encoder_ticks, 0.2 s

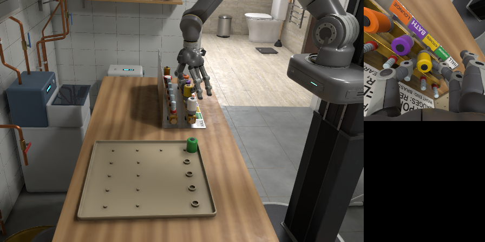R joints 66 46 29 107 -45 44 -148, 444 -353 113, -1 2 -100, -50 87 2, 30, tips 0 -28 176, 30 95 177, 0 25 177, -30 95 176. Torso joints 892. Base. Camera 891 944 677, -28 -84 -47, -96 28 6
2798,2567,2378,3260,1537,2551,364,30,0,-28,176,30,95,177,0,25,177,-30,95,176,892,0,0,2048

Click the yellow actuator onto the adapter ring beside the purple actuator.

2793,2579,2371,3256,1533,2541,371,15,0,-2,165,30,94,177,0,-14,159,-30,95,176,891,0,0,2048
